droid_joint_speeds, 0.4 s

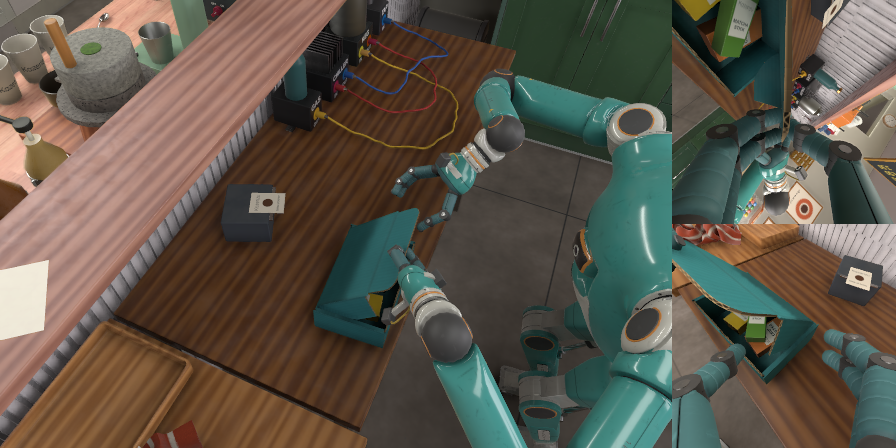R joints 93 53 -44 132 49 -82 139, 516 -3 965, 64 46 -61, 64 -76 10, 79, tips 0 -49 146, 12 48 147, -12 48 147. L joints 54 73 -1 119 -74 54 15, 516 151 1009, 39 -83 -41, 65 -7 76, 0, tips 0 6 145, 12 -8 146, -12 -7 146. Torso joints 362. Base. Camera 500 705 1808, 15 -59 -79, -97 -25 0

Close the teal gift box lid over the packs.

[0.12, -0.08, 0.22, -0.95, 0.78, 0.26, -0.55, 0.37, 0.000, 0.000, 0.000, 0.000, 0.000, 0.000, 0.000, 0.000, 0.000, -0.38, -0.21, 0.23, 0.19, -0.24, -0.35, -0.52, 1.00, 0.000, 0.000, 0.000, 0.000, 0.000, 0.000, 0.000, 0.000, 0.000, 0.001, 0.000, 0.000, 0.000]
